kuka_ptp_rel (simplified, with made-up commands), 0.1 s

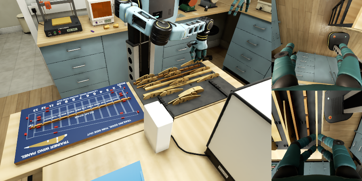R joints 77 -3 -93 89 -104 87 104, 349 114 909, 0 0 -100, -98 20 0, 0, tips 19 -7 130, 19 8 131, -19 8 131, -19 -7 131. L joints 57 115 -46 112 -73 97 -87, 303 506 1110, 0 0 -100, 0 -100 0, 112, tips 19 66 131, 19 -66 131, -19 -66 131, -19 66 131. Torso joints 729. Base. Camera 931 -715 1482, -64 40 -66, 55 83 -3

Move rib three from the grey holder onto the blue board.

R: PTP_REL {A1 0.63, A2 0.19, A3 0.74, A4 0.44, A5 0.62, A6 0.74, A7 0.08}
